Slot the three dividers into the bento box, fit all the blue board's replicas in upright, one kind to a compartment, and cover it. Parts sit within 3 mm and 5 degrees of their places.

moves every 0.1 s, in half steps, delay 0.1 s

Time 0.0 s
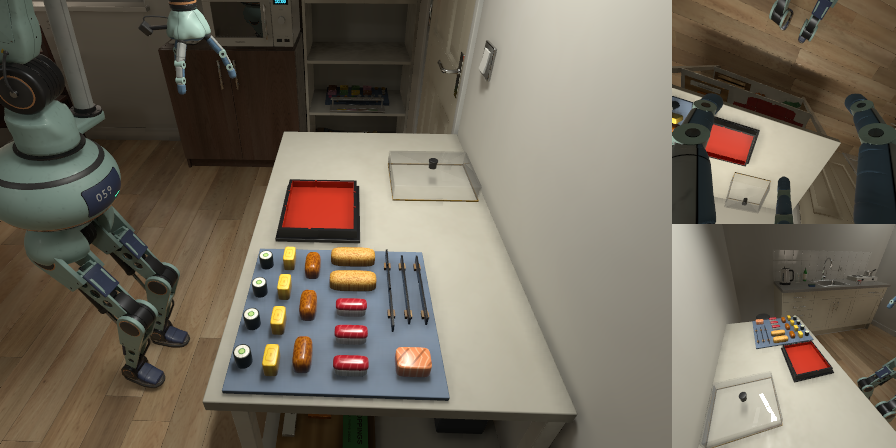C538 R417585506500600500520500598142t500418647i571541647m429541647e334496501

hold
B503499501
B510497503
B520493506
B531490508
B540487511
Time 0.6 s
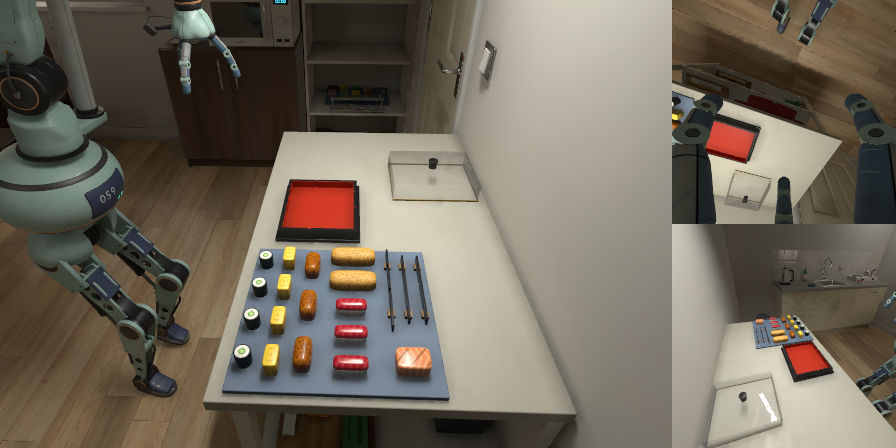C538 R421585505501600500518500598142t500418647i571541647m429541647e337496499

B548485513
B553483515
B558482517
B563481518
B564480518
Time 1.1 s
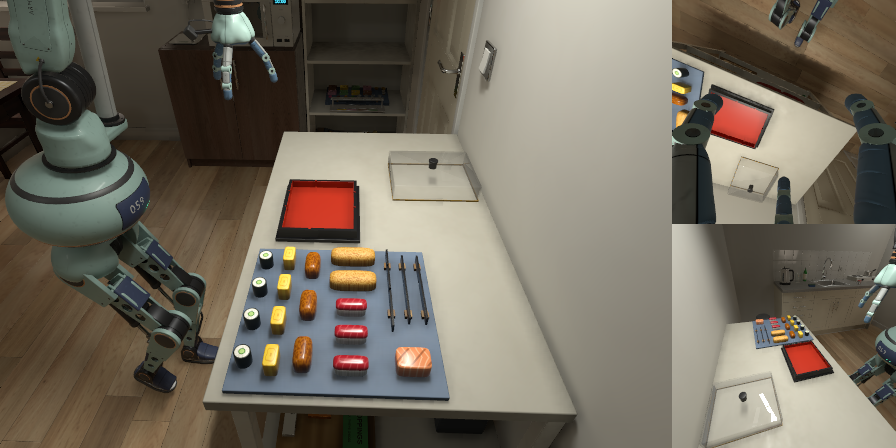C538 R447585496501600500513500599142t500418647i571541647m429541647e362496486

B564480518
B563480518
B559481517
B554483515
B547485513
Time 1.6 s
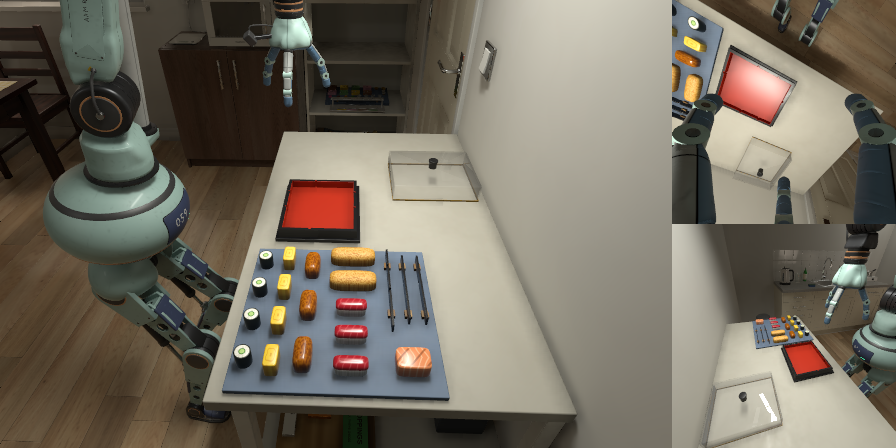C538 R479585487500600500506500600142t500418647i571541647m429541647e394496472

B540487511
B531490509
B522493507
B512497504
hold
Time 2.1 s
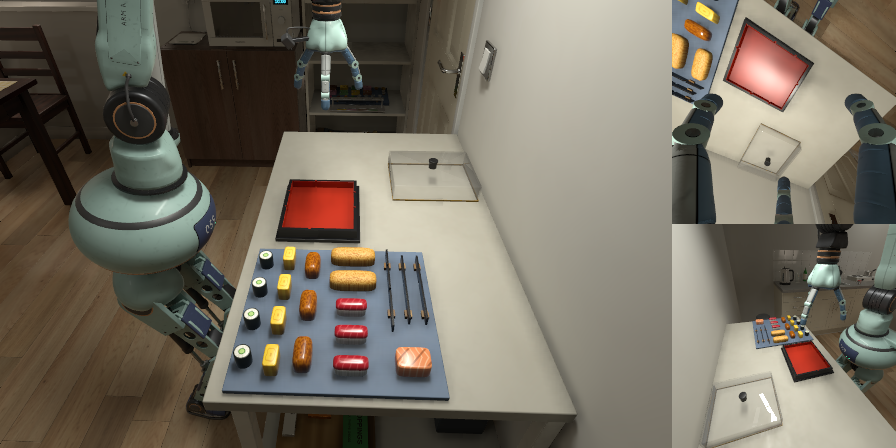C538 R496585484500600501503499600142t500418647i571541647m429541647e414496465

hold
hold
hold
hold
hold
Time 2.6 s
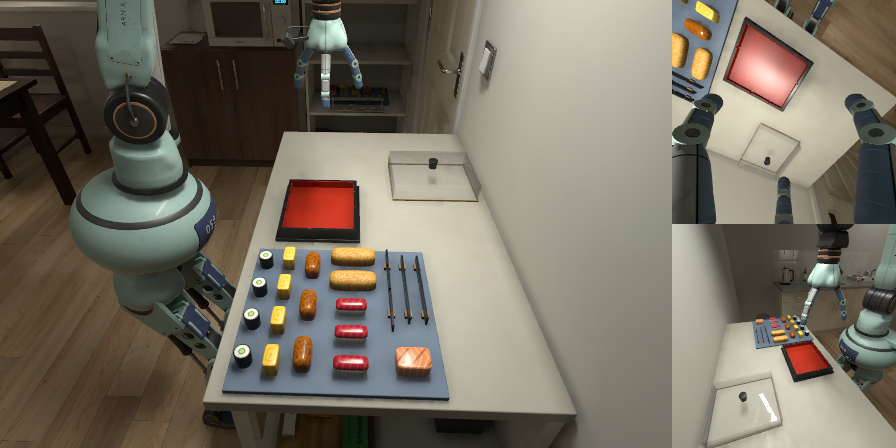C538 R496585484500600500503500600142t500418647i571541647m429541647e415496465

hold
R505508488500504500500t500504500i496498500m504498500
R510518475500508500500t500512500i490494500m510494500
R516528458500514500500i490494500m510494500
R521536447500520500500t500510499i491495499m509495499
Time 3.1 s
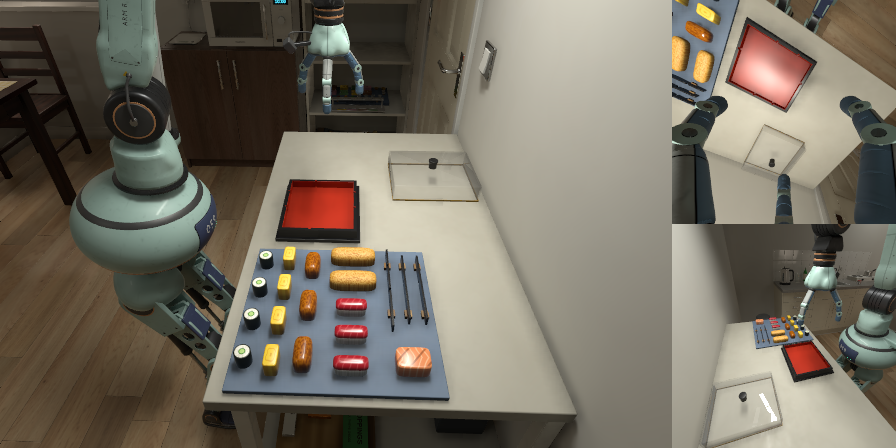C538 R497588481500600501507499600132t500426647i564537647m436537647e416497465

R526544435500528500500t500506500i491495500m509495500
R531550423500536500500t500505500i490495500m510495500
R533554416498542501500t500505500i490494500m510494500
R533556416498546499500t500506500i490494500m510494500
R535558414498552499500t500508500i490494500m510494500
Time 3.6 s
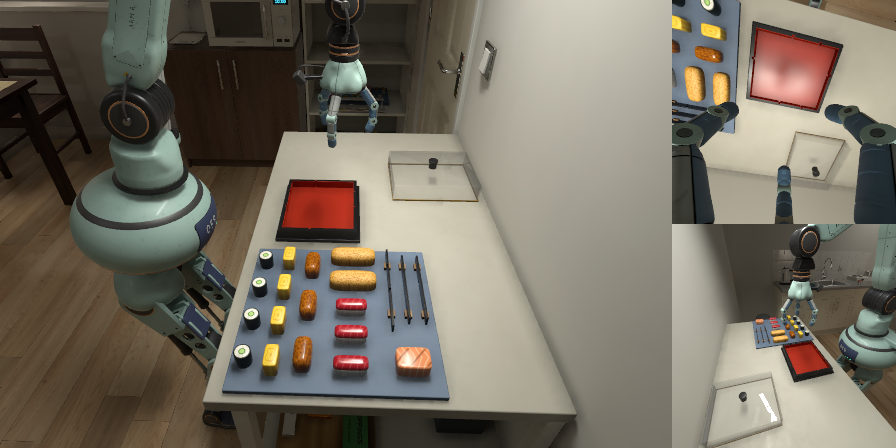C538 R505601461500600501538499592103t500437647i550529647m450529647e426499463

R535558414498554501500t500508500i490494500m510494500
R534560412498556501500t500509500i490494500m510494500
R535558414499556498500t500509500i490494500m510494500
R535556414499556498500t500509500i489494500m511494500
R535556414498556499500t500510500i489494500m511494500
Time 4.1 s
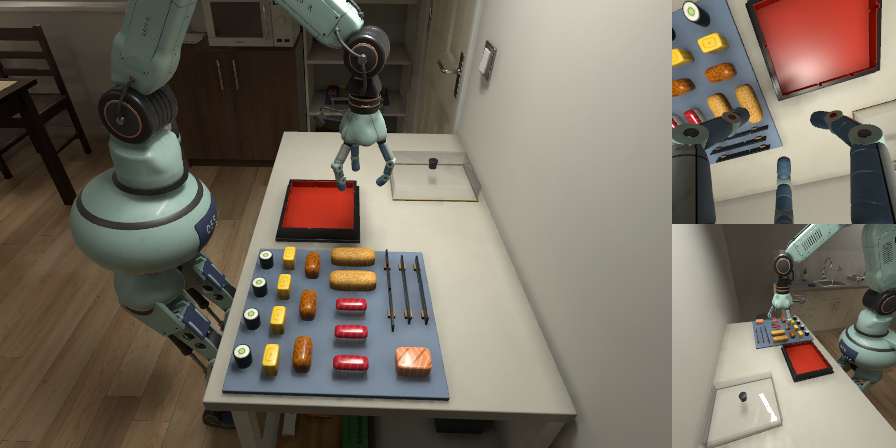C538 R514617437500600501579500561072t500450647i535520647m465520647e442507455

R533558414498554499500t500512500i489494500m511494500
R533558414498552499500t500512500i489494500m511494500
R533556416498546501500t500512500i489493500m511494500
R532554421498542501500t500513500i495497500m505497500
R529548430499534498500t500512500i495497500m505497500
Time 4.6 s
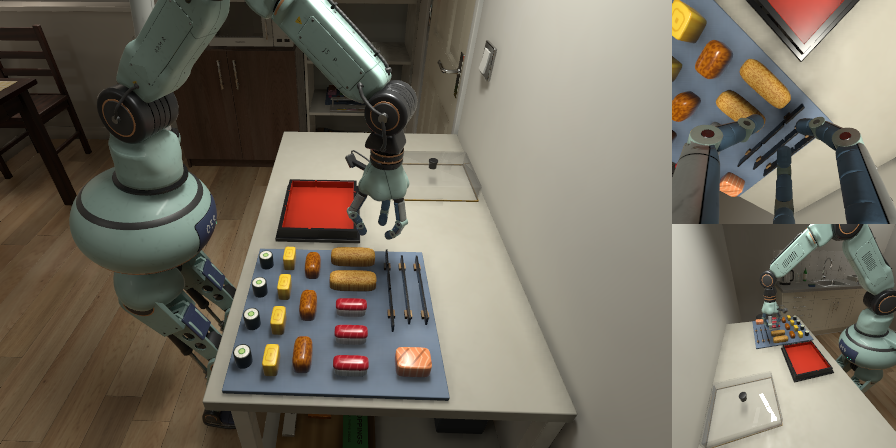C538 R523633414499600500598501518036t500467647i519511647m481512647e456520443

R525542439499526498500t500513500
R518538452498518499500t500503498i492496497m507496497
R515536463498514499500t500504500i498499500m502499500
R510530477t500505498i494497497m506496497
R504524491500504500500t500511496i490494494m511494494
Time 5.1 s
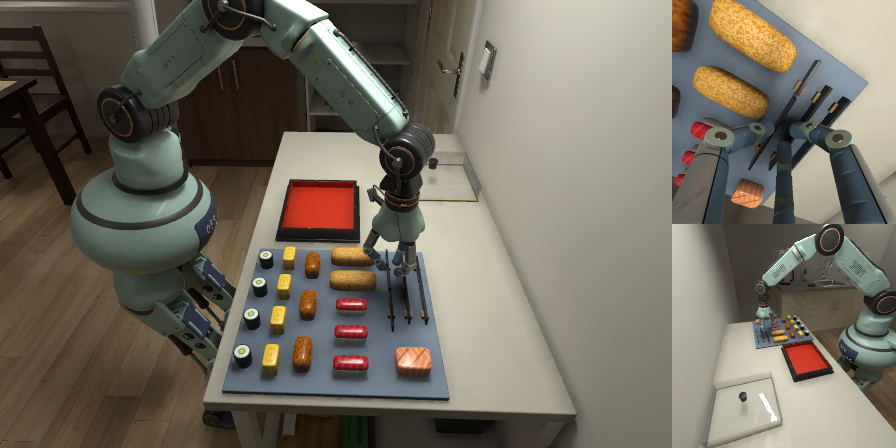C538 R529644399500600500600500497019t500479646i514508646m486508646e464532433

R501512498t500501500i499499500m501499500
Rt500498502i505503503m495503503
hold
Ri505503502m495503502
hold
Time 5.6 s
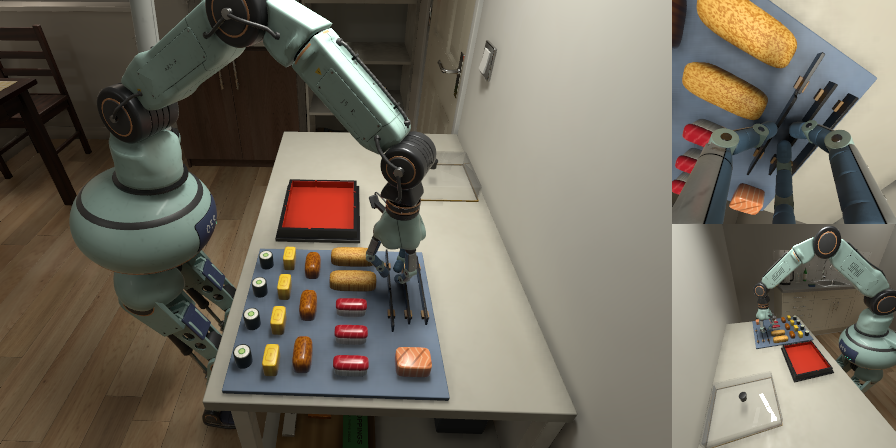C538 R529646399500600500600500496018t500482647i514508647m486508647e466534432

hold
R497510497
R496520493
R496526493500498500500
R496526495
R498524499
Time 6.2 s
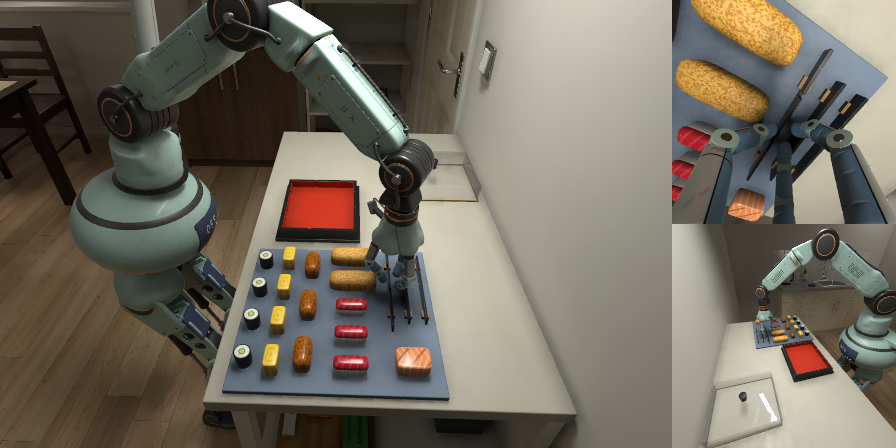C538 R529649398500600500600500496020t500482647i515509647m484509647e466536431

R500520500
hold
R500504500
hold
hold
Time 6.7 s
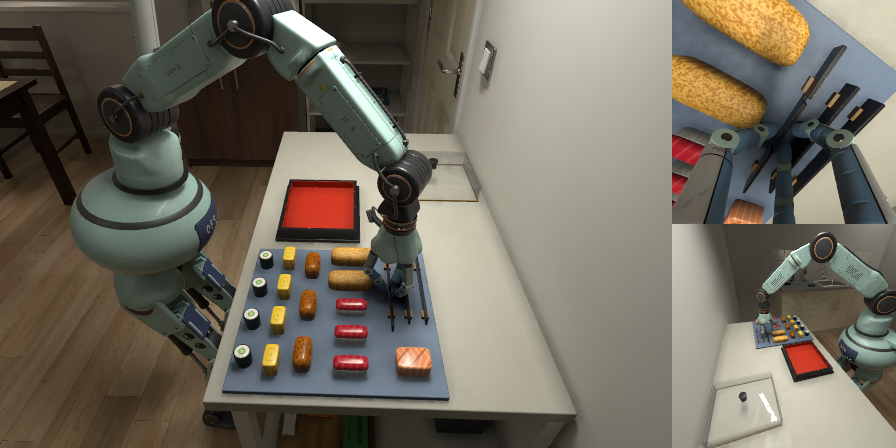C538 R528654397500600500600500497020t500482647i515509647m484509647e468538430

Rt500505500i495497500m505497500
hold
Rt500505500i495497500m505497500
Rt500505500i495497500m505497500
Rt500505500i495497500m505497500
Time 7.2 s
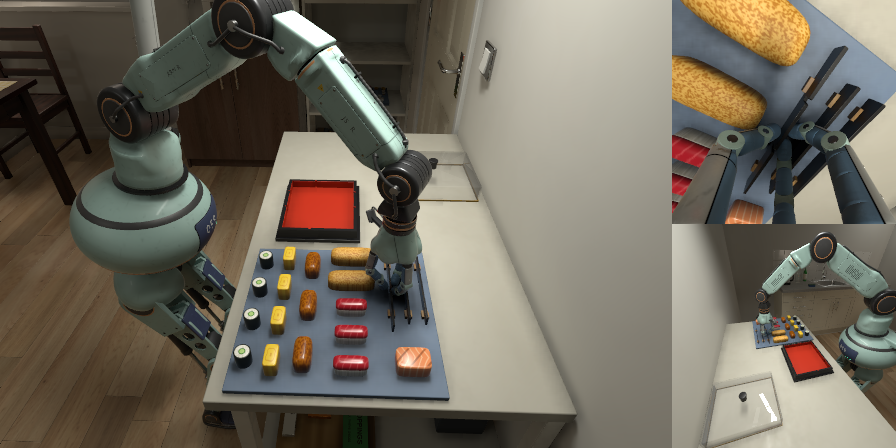C538 R528654397500600500600500497010t500487647i511506647m489506647e468538430

Rt500500499i495497499m506497499
Rt500502499m502498499
Rt500506497i495496496m505496496
Rt500510496i492494495m507494495
Ri492494494m509494494
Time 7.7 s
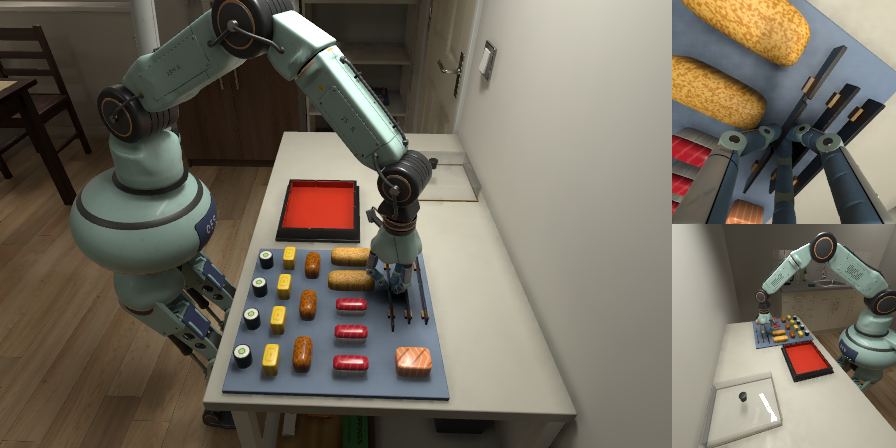C538 R528654397500600500600500497003t500489647i507505647m493505647e468538430

hold
hold
R500486500
R500472500
R500464500
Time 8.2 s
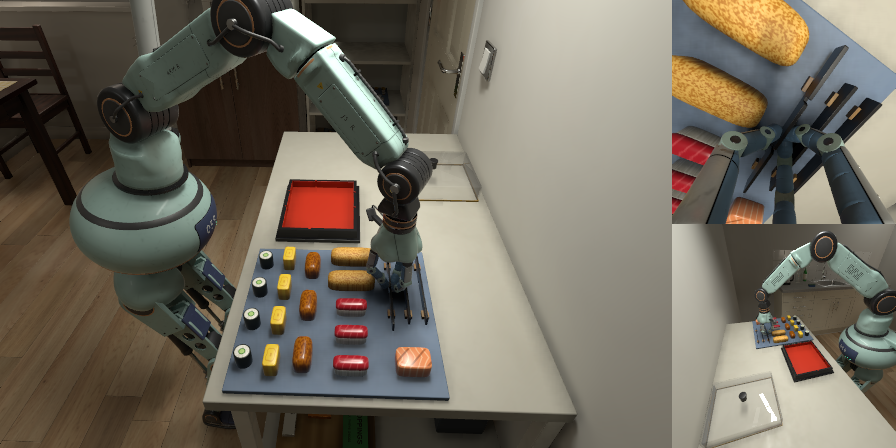C538 R528652397500600500600500497002t500489647i506505646m494505646e467538430

R499464502
R492468510
R487472520
R482484532
R476492542
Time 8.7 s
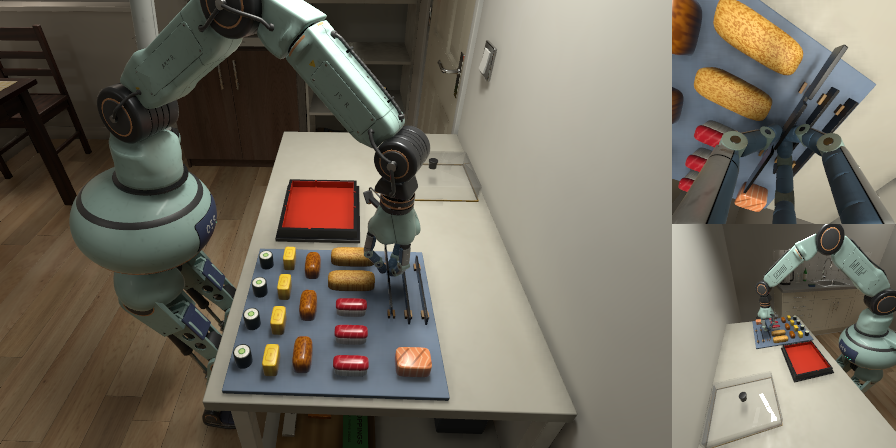C538 R526643400500600500600500497002t500489647i506505646m494505646e464531433

R467498555
R460500567
R453500579
R447500587
R444500590
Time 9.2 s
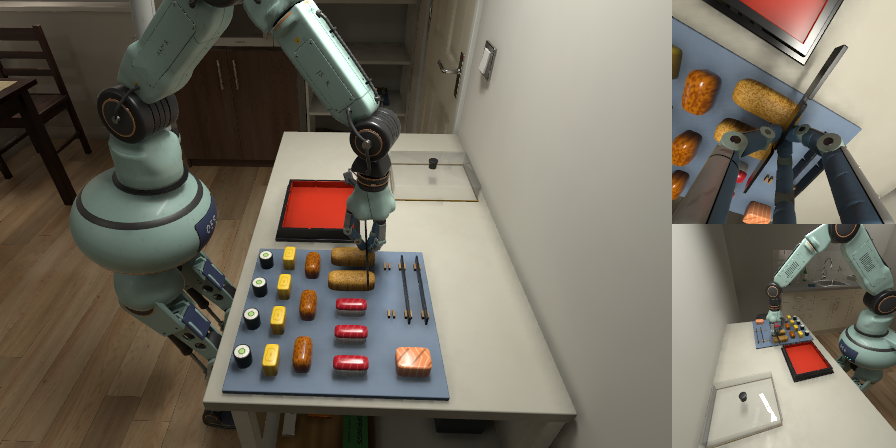C538 R517643416500600500600500497002t500489647i506505646m494505646e458522441

R444500590
R444500592
R444500592
R444500592
R445500589
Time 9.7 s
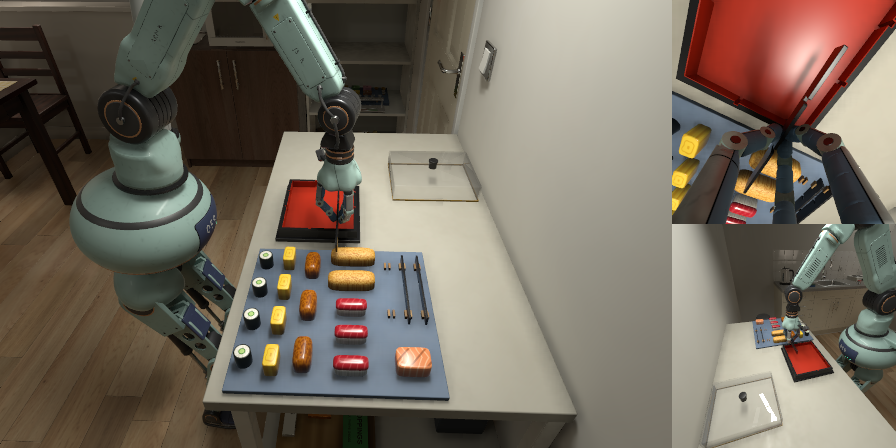C538 R501643443500600499600500497002t500489647i506505646m494505646e450512453

R451500578500498500500
R458500567
R466500557
R473504545502500501500
R482508532
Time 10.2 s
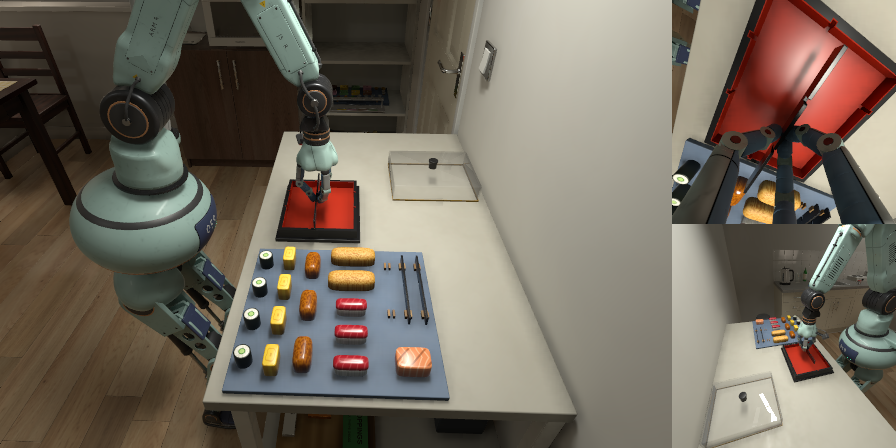C538 R489643462500600499600500497002t500489647i506505646m494505646e443507462

R489510520
R494506510
hold
R500500500
hold
hold
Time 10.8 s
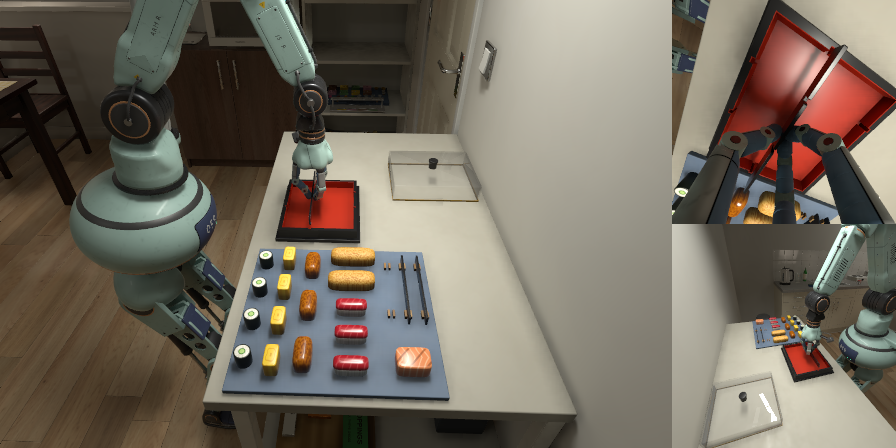C538 R487645466500600500600500497002t500489647i506505646m494505646e443507464

R499504502496502499500
R499508504494502500500
R499508502494500500500
R500506500
R500506500498500501500
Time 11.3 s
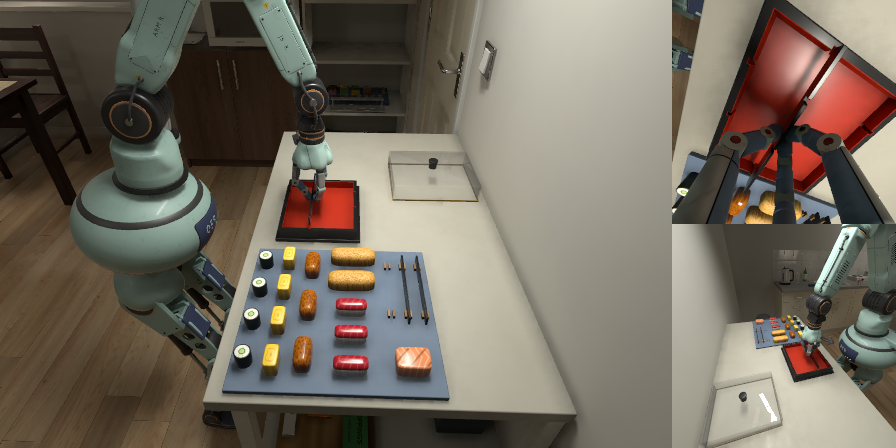C538 R487646467500600496600499497002t500489647i506505646m494505646e444508465

R500504500
R498504501
hold
R500502500
R502502499
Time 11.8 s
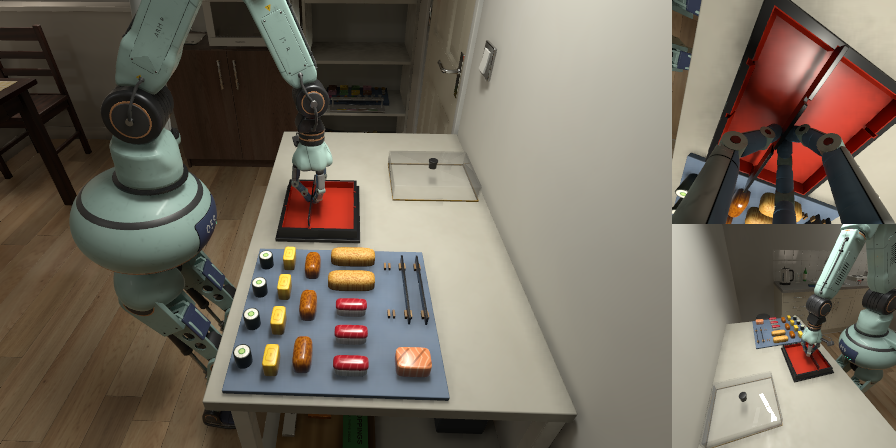C538 R487647467500600496600500497002t500489647i506505646m494505646e445508465

R502502499500502500500
R502502499
R501504502
R499504502
R499504502502498499500
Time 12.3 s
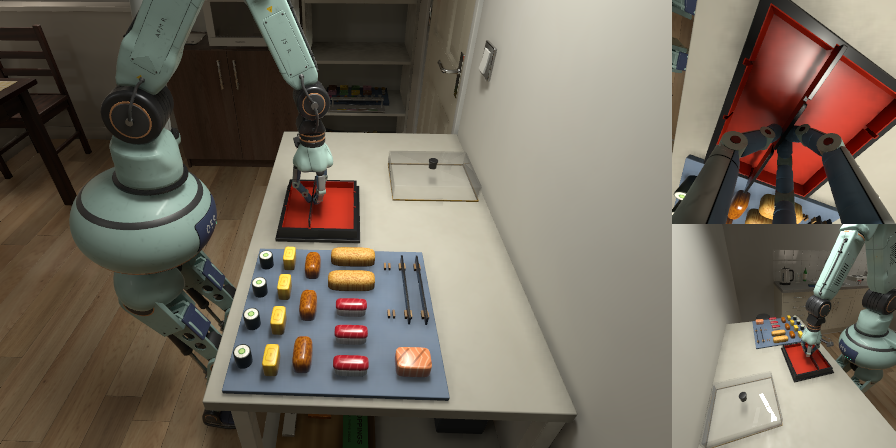C538 R487648467500600496600500496002t500489647i506505646m494505646e446509466

R500504500
R499504498502502499500
R498502501
R498502501502500499500
R500502500
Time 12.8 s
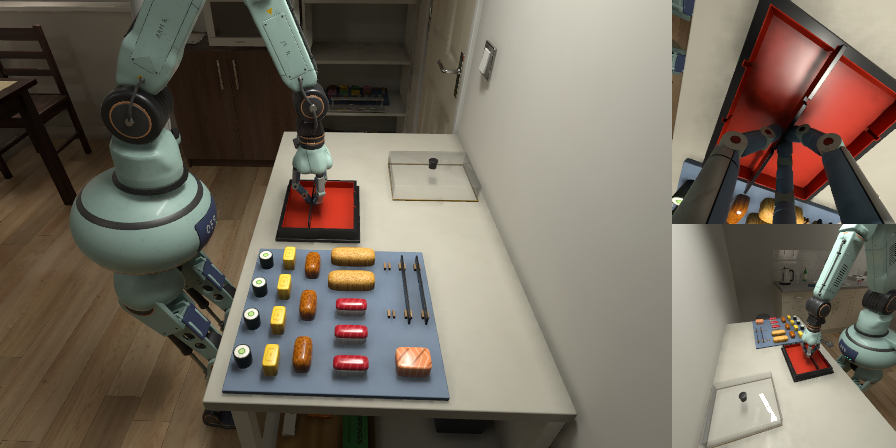C538 R487649467501600497600499496002t500489647i506505646m494505646e446509465

R502502499501498502500
hold
R500502500502498499500
R499502498504500499500
R499504498
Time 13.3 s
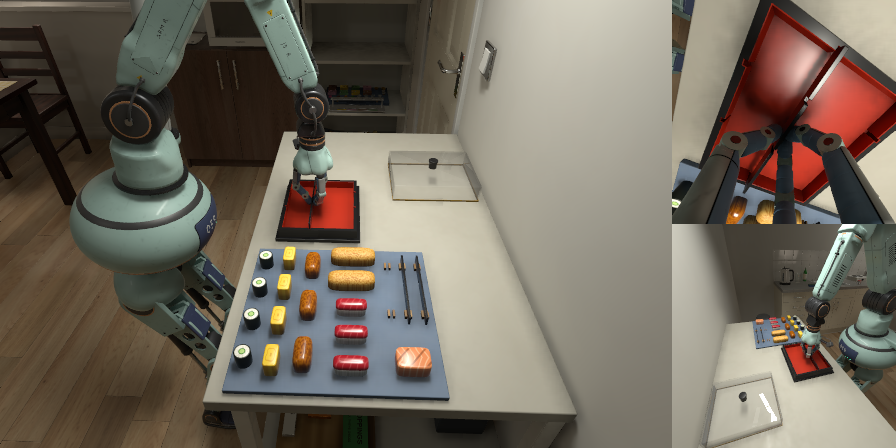C538 R487650467500600499600500497002t500489647i506505646m494505646e447510465

hold
hold
hold
R500504500
R500508500
R500508500
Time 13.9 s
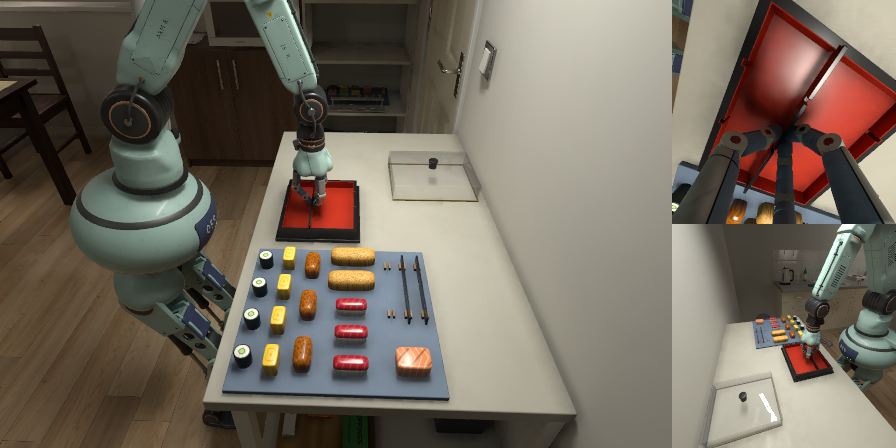C538 R487650467500600499600500497002t500489647i506505646m494505646e448510465

R500508500
R498508501
R500506500
R500504500
hold
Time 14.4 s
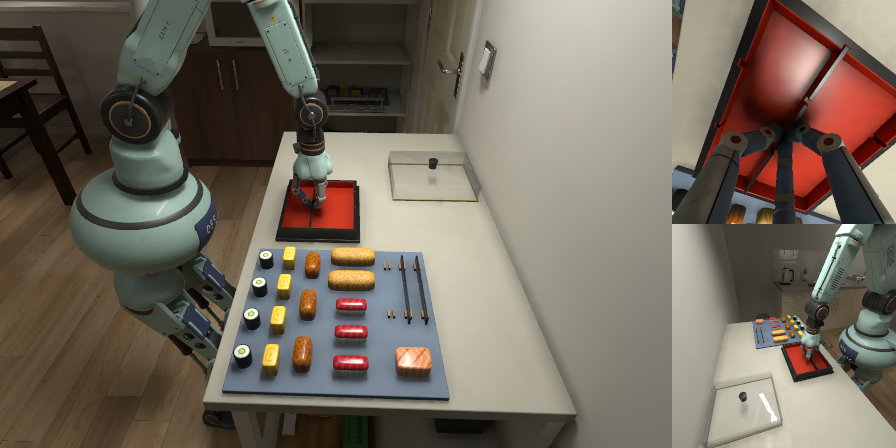C538 R487653467500600499600500497002t500489647i506505646m494505646e449511465

hold
hold
Rt500497500i502501500m497500500
hold
Ri502501500
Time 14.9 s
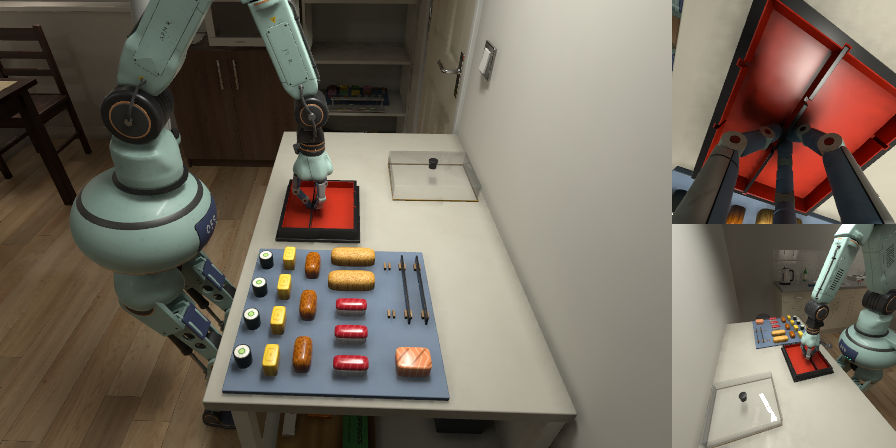C538 R487653467500600499600500497004t500488647i507506646m493506646e450511465

Rt500497500i502501500m497500500
Rt500497500i502501500m497499500
Rt500497500i502501500m497499500
Rt500497500i502501500m497499500
Rm497500500
Rm497500501
Rm497501501
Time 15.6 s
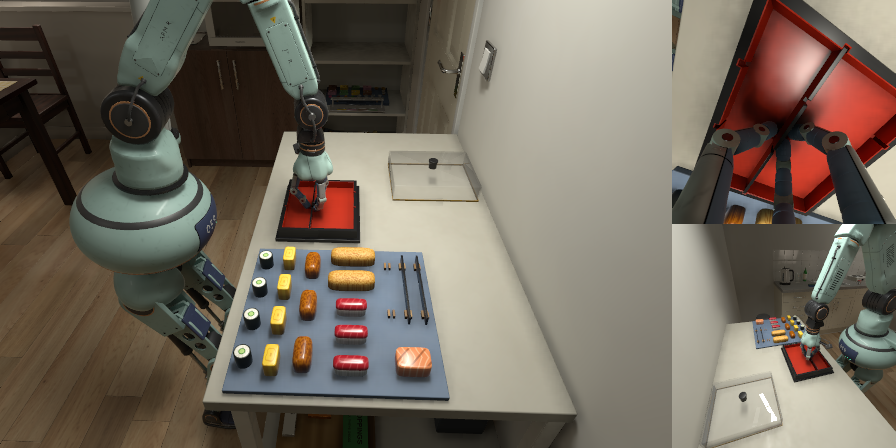C538 R487653467500600499600500497014t500482647i511508646m488506646e449511465

Rm498502501
Rm500501501
R500498500i505501501m498502500
R500486500
R499472498
R503458495
R508454490
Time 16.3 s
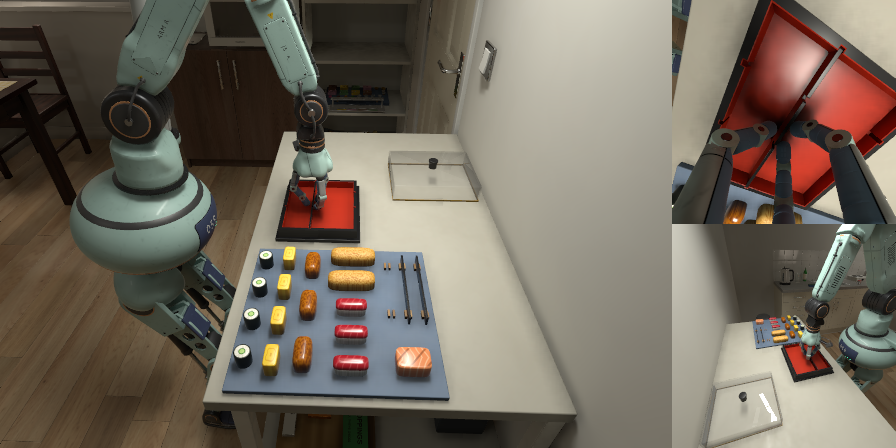C538 R487650467500600499600500497019t500482647i515508647m485508647e447510465

R518468474
R528484459
R541496443
R548500431
R552500424500500500500
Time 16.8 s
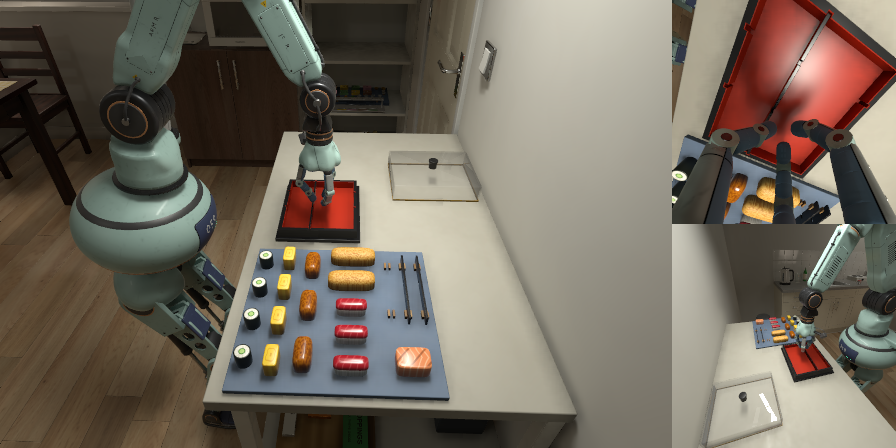C538 R493643458500600500600500497020t500482647i516509647m484509647e444508461

R558500416
R561500411
R559500413
R559500412
R559500412
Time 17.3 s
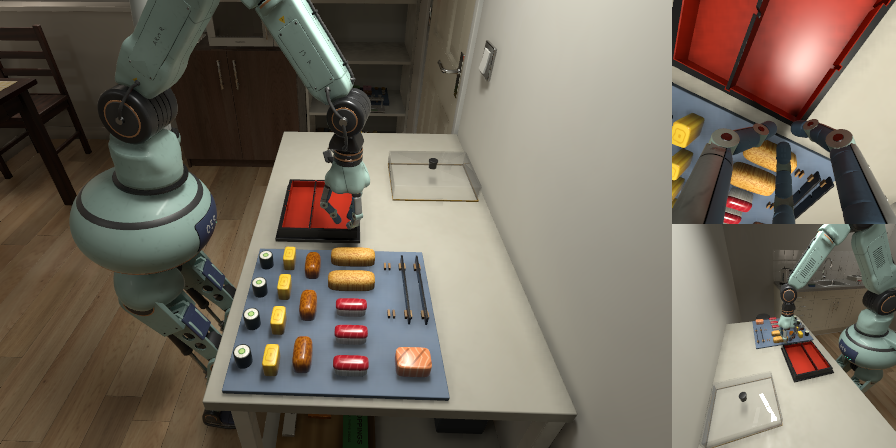C538 R508642435500600500600500497020t500482647i516509647m484509647e452515451

R561500411
R561500413
R557500414
R556500416
R552502426
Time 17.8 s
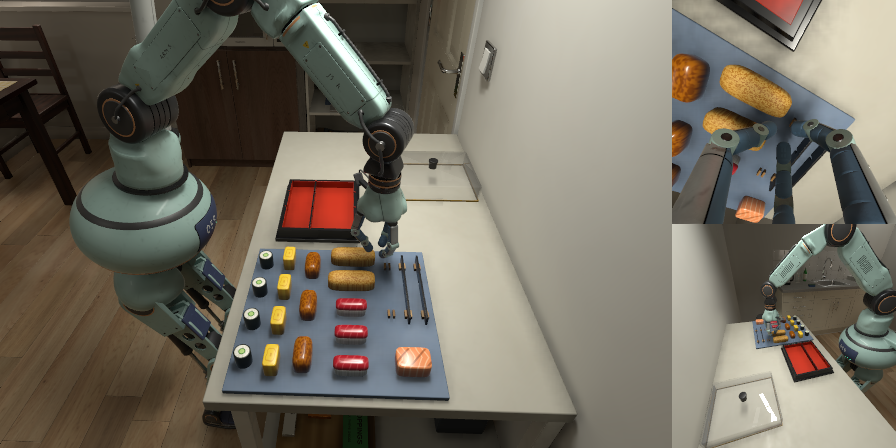C538 R524642411500600500600500497020t500482647i516509647m484509647e461526439

R545502436
R535506447
R528510457
R518516474
R509518487
